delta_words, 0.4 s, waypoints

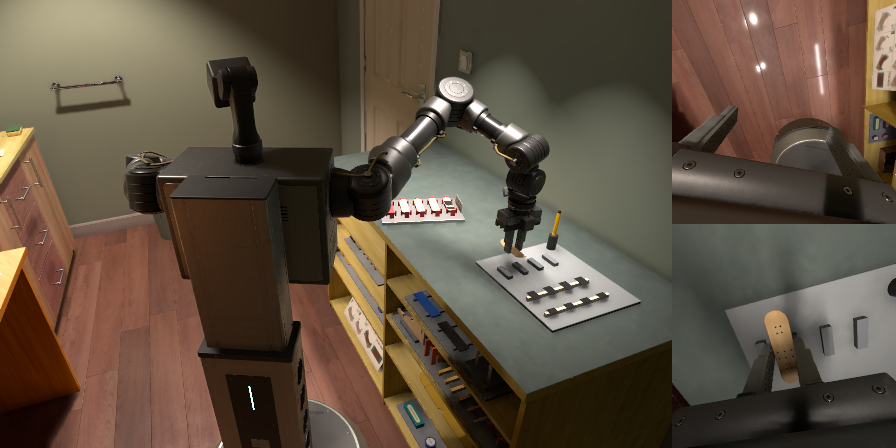R 469 727 1077, 0 100 0, 95 0 32, 25. L -461 915 1472, 0 100 0, 99 0 -11, 110. Camera 1650, -2 51 86, 100 4 0

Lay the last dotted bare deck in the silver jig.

R left 104 up 10 away 113 cw 6 close 3 L right 0
